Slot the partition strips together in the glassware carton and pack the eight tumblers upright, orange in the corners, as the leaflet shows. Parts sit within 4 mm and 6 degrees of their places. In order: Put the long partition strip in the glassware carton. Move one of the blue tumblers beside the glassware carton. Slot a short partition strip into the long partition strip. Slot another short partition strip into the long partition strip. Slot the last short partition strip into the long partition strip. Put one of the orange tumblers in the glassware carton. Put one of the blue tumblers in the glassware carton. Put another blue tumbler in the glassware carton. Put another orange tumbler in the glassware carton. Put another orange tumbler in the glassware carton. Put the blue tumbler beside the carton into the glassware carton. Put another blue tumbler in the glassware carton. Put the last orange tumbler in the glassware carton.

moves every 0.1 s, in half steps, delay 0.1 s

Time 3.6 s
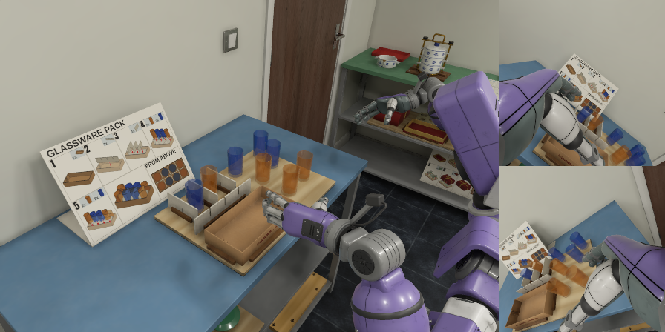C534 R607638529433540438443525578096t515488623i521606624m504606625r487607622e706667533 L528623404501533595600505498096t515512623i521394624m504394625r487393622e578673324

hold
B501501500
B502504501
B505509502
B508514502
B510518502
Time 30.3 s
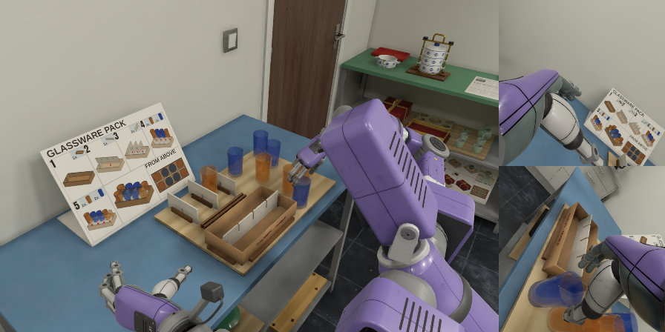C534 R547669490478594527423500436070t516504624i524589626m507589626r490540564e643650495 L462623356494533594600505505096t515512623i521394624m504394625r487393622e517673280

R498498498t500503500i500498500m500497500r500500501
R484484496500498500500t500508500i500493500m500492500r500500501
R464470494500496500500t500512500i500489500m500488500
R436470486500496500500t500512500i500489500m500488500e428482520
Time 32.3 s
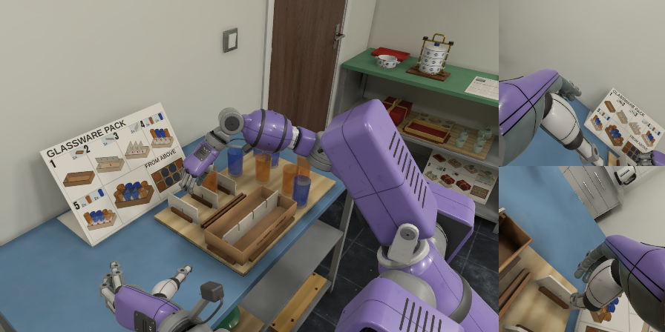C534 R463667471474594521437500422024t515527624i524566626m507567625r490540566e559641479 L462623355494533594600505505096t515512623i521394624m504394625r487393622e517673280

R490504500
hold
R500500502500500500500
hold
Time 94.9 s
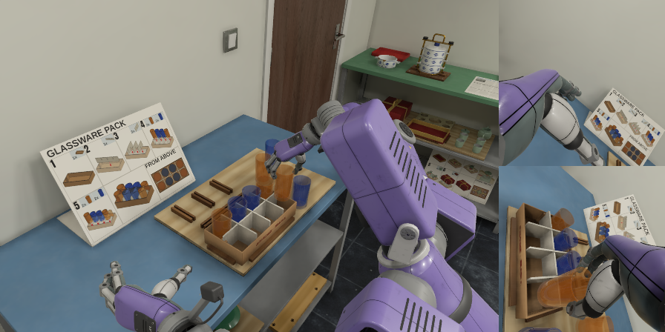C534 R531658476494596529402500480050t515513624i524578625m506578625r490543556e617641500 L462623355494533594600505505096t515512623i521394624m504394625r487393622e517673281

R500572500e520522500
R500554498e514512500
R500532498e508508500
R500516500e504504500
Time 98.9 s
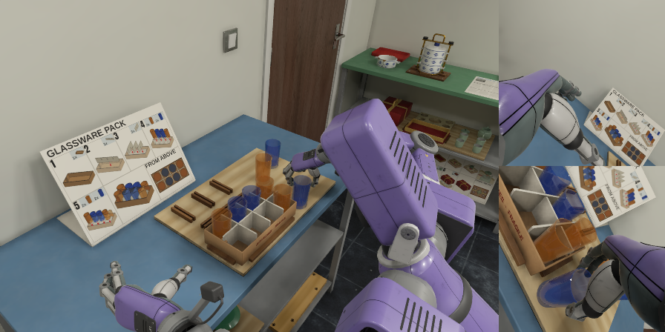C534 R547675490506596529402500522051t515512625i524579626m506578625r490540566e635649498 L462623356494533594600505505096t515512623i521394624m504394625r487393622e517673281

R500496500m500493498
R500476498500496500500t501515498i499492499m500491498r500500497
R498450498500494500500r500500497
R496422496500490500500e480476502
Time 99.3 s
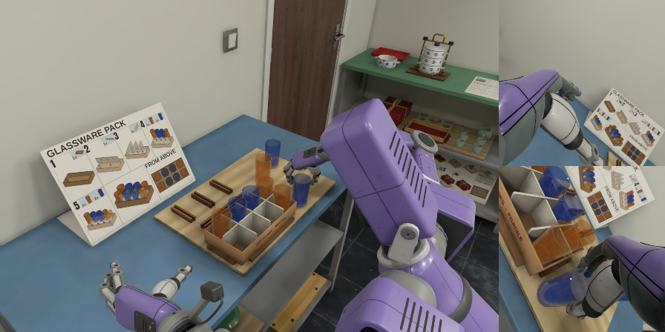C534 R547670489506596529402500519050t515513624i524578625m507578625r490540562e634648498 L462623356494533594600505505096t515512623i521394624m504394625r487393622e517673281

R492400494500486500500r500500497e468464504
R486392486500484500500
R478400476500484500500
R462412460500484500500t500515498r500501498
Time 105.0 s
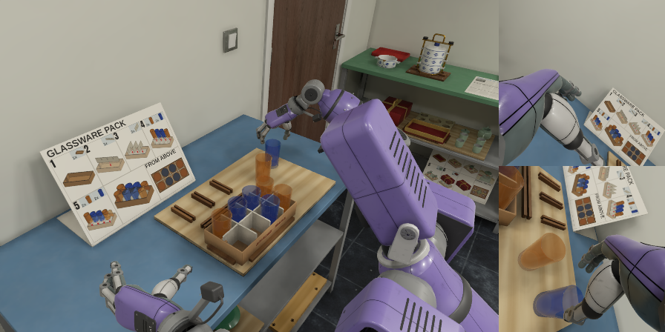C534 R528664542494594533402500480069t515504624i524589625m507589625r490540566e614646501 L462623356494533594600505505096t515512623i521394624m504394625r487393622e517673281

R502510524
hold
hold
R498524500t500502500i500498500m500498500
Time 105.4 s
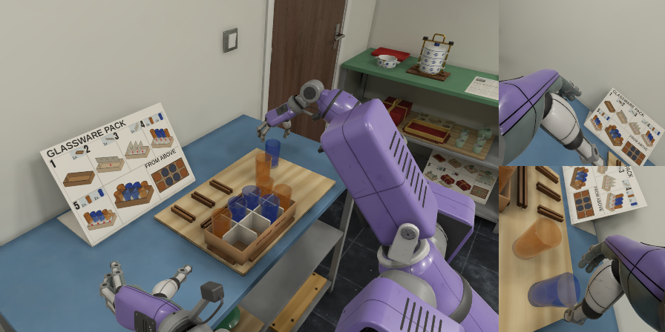C534 R528666546494594533402500480069t515504624i524589625m507589625r490540566e612646501 L462623356494533594600505505096t515512623i521394624m504394625r487393622e517673281

R498546502t500505500i500495500m500495500
R498546504
R498532502t500505500i500495500m500495500
R500518500t500504500i500495500m500495500
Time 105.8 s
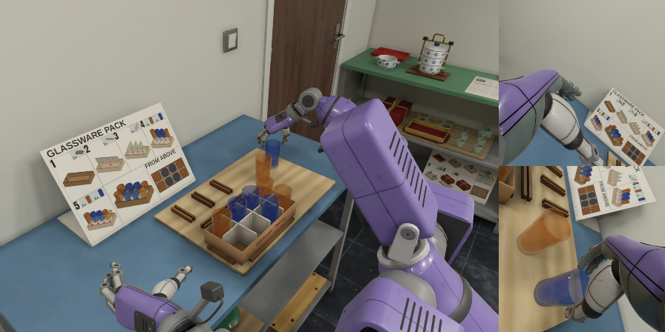C534 R528674547494594534402501480061t515508624i524584625m507585626r490540566e613649501 L462623356494533594600505505096t515512623i521394624m504394625r487393622e517673281

Rt500504500i500495500m500495500
Rt500504500i500495500m500495500
Rt500499500i500495500m500495500
Ri499500500m500498500
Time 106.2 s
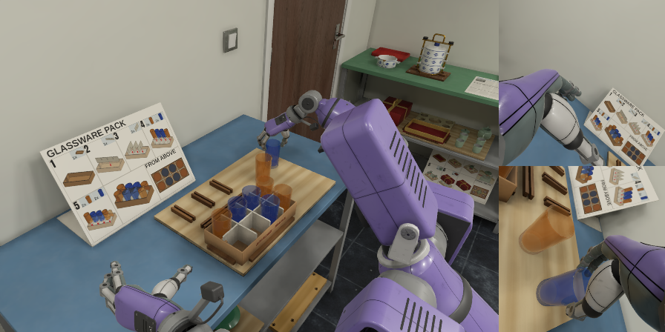C534 R528676547494594534402500480053t515511624i524579625m507579626r490540566e614650501 L462623356494533594600505505096t515512623i521394624m504394625r487393622e517673281

Rt500506500i499498500m500498499r500500499
Rt501513499i499497500m500497499r500500497
Rt501517498i500494499m500494498
R500496500i500493499r500500497
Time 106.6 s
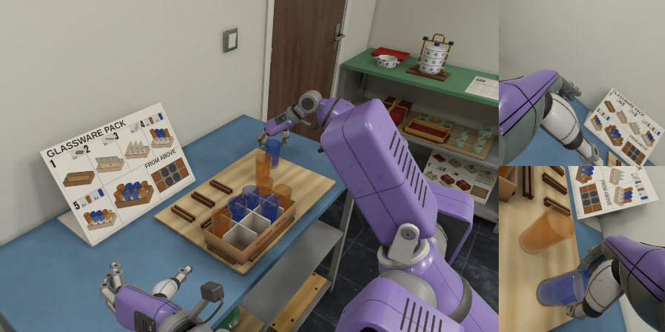C534 R528676547494594534402501480051t515512624i523579626m507579625r490541564e614650501 L462623356494533594600505505096t515512623i521394624m504394625r487393622e517673281

R498476498t501515498i500491499m500491498r500500497
R498450498t500515498
R498422492r500500497
R498402484r500500497
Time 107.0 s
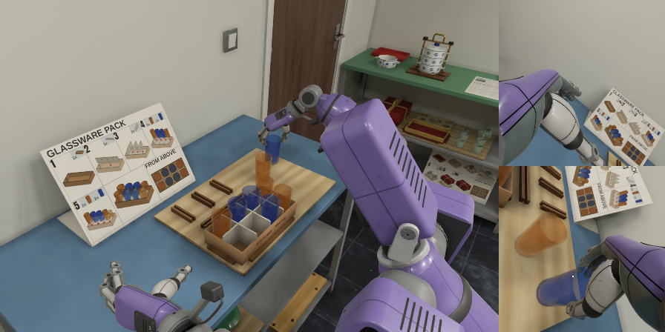C534 R528666546494594534402500480050t515513624i524578625m507578625r490541560e611646501 L462623356494533594600505505096t515512623i521394624m504394625r487393622e517673281

R494400470e482456494 Le500502500
R490410454m499492498r500501497 Le504496496
R486430428
R484454408
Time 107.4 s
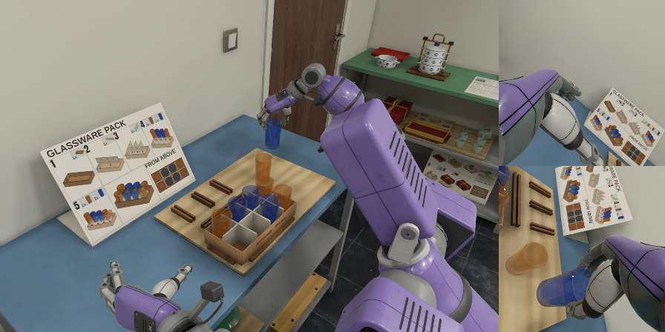C534 R526648538493594534402500480050t515513624i524578626m506578625r490541557e608639500 L462623356494533594600505505096t515512623i521394624m504394625r487393622e517673280

R482472400r500501499
R482480398500500500500
R480480394
R480478396e490480494
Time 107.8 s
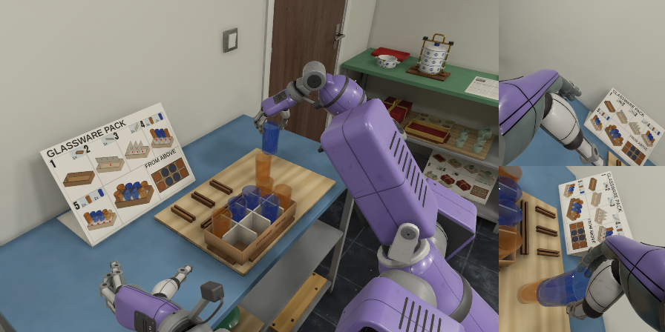C534 R522642517494594534402501480050t515513624i524578626m506578625r490542556e609638500 L462623356494533594600505505096t515512623i521394624m504394625r487393622e517673280

R480478394
R482480396
R482480396
R480480394
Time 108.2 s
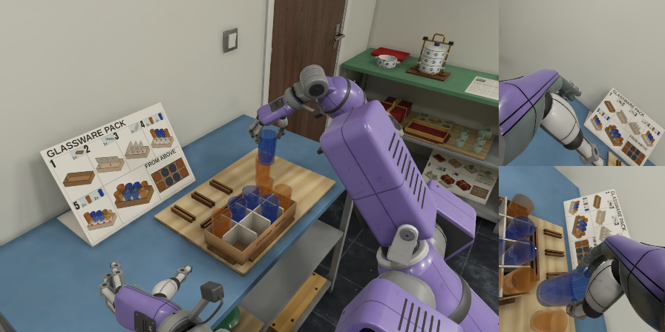C534 R518638494493594534402500480050t515513624i524578626m506578625r490542556e605633498 L462623356494533594600505505096t515512623i521394624m504394625r487393622e517673280

R480478398
R480478396e456464480
R482480396e454458474
R482486398e452464472
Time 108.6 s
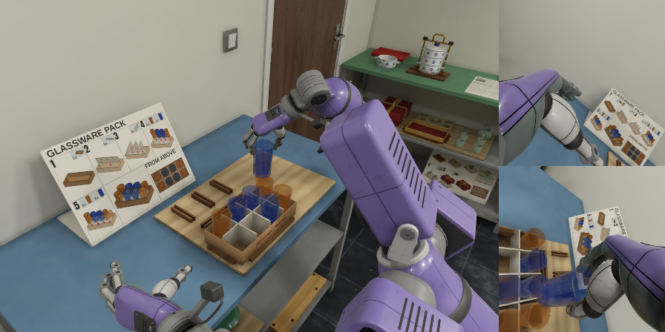C534 R513633468493594534402500480050t515513624i524578626m506578625r490542556e593624493 L462623356494533594600505505096t515512623i521394624m504394625r487393622e517673280

R482512406e456478476
R484544420
R490574446
R496592470
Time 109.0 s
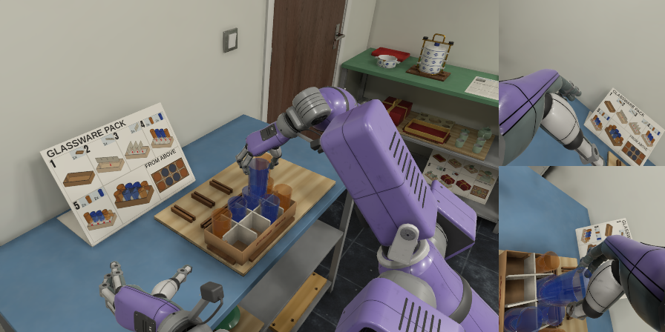C534 R510639452493594534402500480050t515513624i524578626m506578625r490542556e586622490 L462623355494533594600505505096t515512623i521394624m504394625r487393622e517673280

R498584488
R500564496
R500534498500500500500
hold
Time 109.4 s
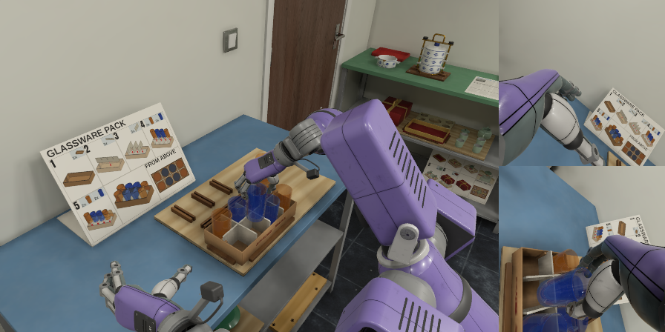C534 R510656449493594534402500480050t515513624i524578626m506578625r490542556e584630493 L462623356494533594600505505096t515512623i521394624m504394625r487393622e517673280

hold
hold
hold
R500528500e506508506
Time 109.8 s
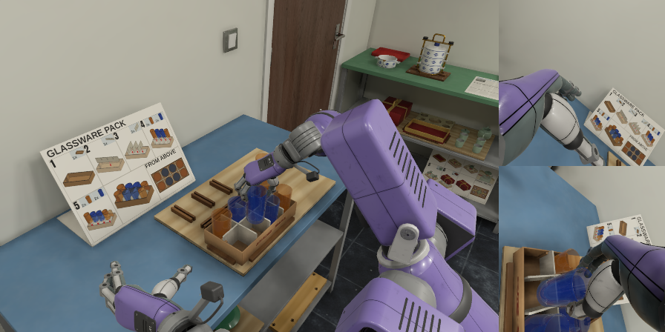C534 R510656449493594534402500480050t515513624i524578626m506578625r490542556e584630493 L462623356494533594600505505096t515512623i521394624m504394625r487393622e517673280

R500558500e506522510
R502574502e506532512
R502574500
R500556498
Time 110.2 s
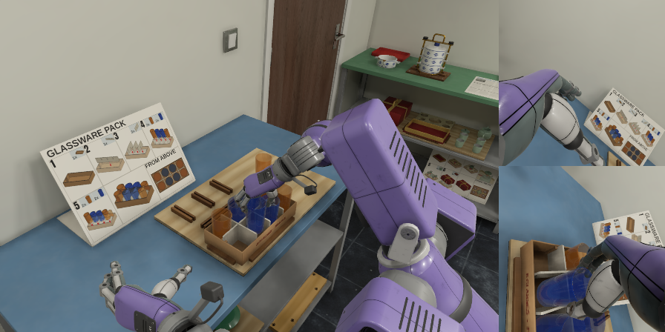C534 R510670449493594534402500480050t515513624i524578626m506578625r490542556e585636495 L462623356494533594600505505096t515512623i521394624m504394625r487393622e517673280

R500532500
R500514500
hold
hold
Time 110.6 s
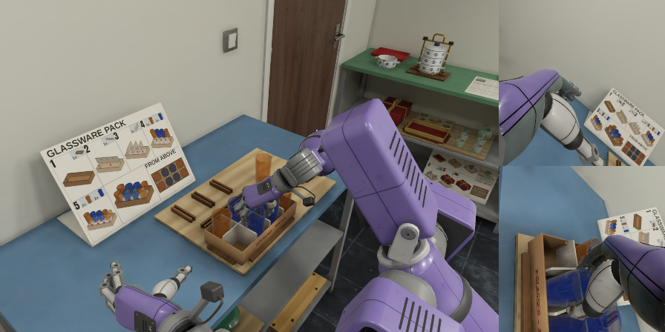C534 R510675449493594534402500480050t515513624i524578625m506578625r490542556e585639495 L462623356494533594600505505096t515512623i521394624m504394625r487393622e517673280

Rt501508500i499496500m500496500
R500498500t501500500i500500501m500499500
Rt500499500i500501500m500501500
Rt500499500i500502500m500502500
Rt499499500m500502500
Rt500498500i500503500m500503500
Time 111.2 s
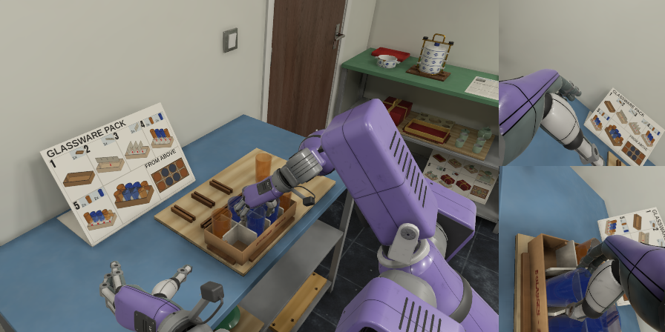C534 R510674449493594534402500480054t515510624i524580626m506580626r490542556e585638495 L462623356494533594600505505096t515512623i521394624m504394625r487393622e517673280

Rt500492500i500509500m500509500r500499504
Rt500494500r500498506
Rt500497500r500498508
R500496500
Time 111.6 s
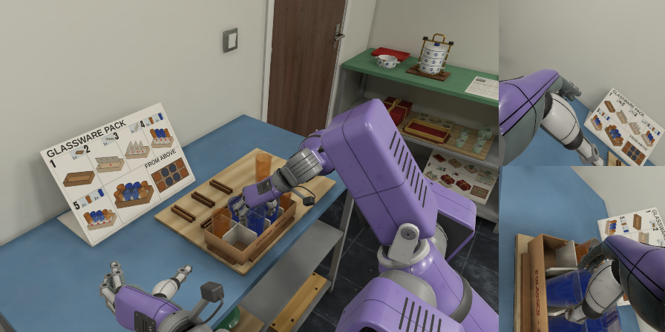C534 R510674449493594534402500480069t515504624i524588626m506588626r490541560e585638495 L462623356494533594600505505096t515512623i521394624m504394625r487393622e517673280

R500474500r500500504
R500452506
R504442532
R508446566
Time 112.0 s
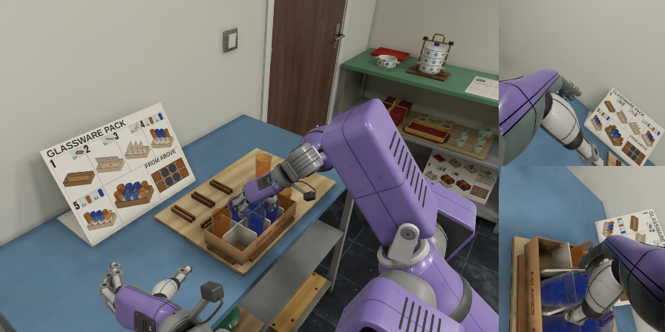C534 R510667450493594534402500480069t515505624i524589626m506589626r490540565e587635495 L462623355494533594600505505096t515512623i521394624m504394625r487393622e517673280

R512462590e560502518
R512482600498500500500e568512520
R512494606e562518516
R512500608
